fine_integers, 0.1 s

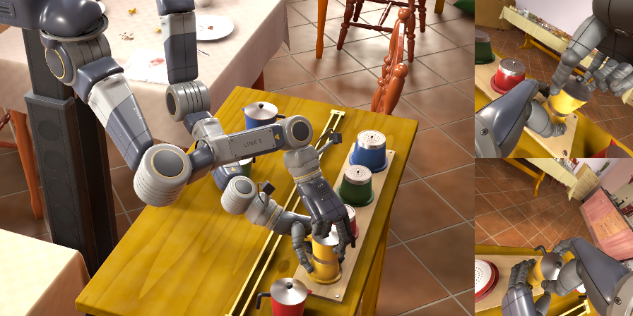R 588 -140 112, -1 0 -100, 85 -53 -1, 56, tips 16 11 124, 24 83 125, 6 83 125, -10 43 56, -22 42 51. L 586 -140 40, 64 -60 -48, -68 -73 0, 60, tips 15 -9 124, 24 -82 126, 7 -85 126, -10 -40 65, -21 -39 58. Base. Camera 825 -1300 1159, -29 76 -59, 93 36 0
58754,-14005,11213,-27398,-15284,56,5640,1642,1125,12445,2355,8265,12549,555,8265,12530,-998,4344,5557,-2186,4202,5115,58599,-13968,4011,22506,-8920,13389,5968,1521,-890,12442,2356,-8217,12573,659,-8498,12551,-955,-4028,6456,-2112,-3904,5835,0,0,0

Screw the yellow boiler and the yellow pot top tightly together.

58731,-14043,11325,-23973,-20227,70,4172,1852,5626,11047,2106,5798,12062,579,5981,11916,-1029,4285,5575,-2133,4166,5153,58616,-13913,4052,22507,-8899,13398,5445,1521,-1390,12442,2356,-7817,12573,659,-7998,12551,-961,-4046,6569,-2076,-3905,5982,9,-1,-1
